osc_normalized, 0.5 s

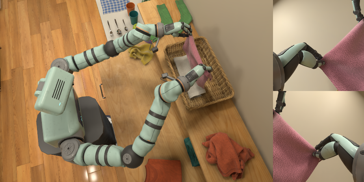R 707 -113 1422, 80 17 -58, 56 12 82, 0, tips 12 30 104, 18 43 106, 1 43 106. L 708 76 1422, 80 -17 -57, -56 12 -82, 2, tips 14 -30 105, 18 -44 106, 7 -44 107. Base. Camera 353 -402 2130, 8 37 -93, 96 -28 -4

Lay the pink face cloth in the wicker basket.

[0.176, 0.003, -0.174, -0.033, 0.131, -0.003, 1.00, 0.000, 0.000, 0.000, 0.000, 0.000, 0.000, 0.000, 0.000, 0.000, 0.183, -0.001, -0.171, 0.036, 0.138, -0.001, 1.00, 0.000, 0.000, 0.000, 0.000, 0.000, 0.000, 0.000, 0.000, 0.000, 0.000, 0.000, 0.000]
